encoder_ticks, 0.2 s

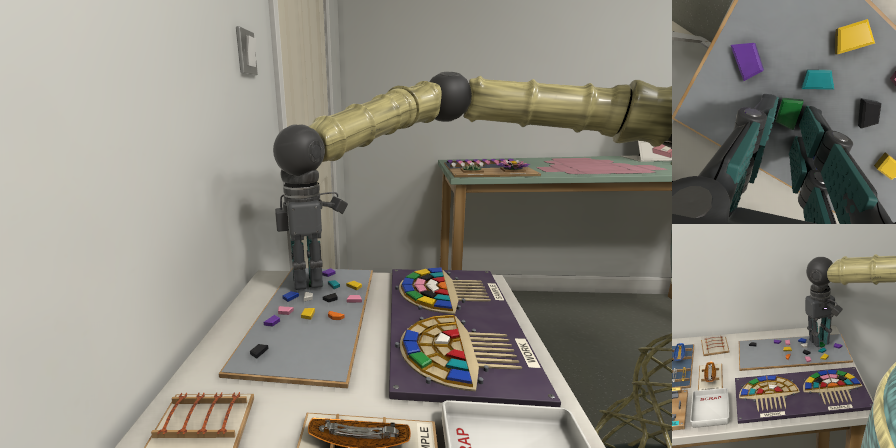R joints 99 15 75 75 102 80 -140, 860 62 29, 0 0 -100, -31 95 0, 24. Torso joints 522. Camera 689 742 338, 16 -94 -29, -99 -15 -4
3171,2216,2899,2900,3204,2957,451,24,522

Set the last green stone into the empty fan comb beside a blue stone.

3171,2216,2899,2899,3204,2957,451,14,522
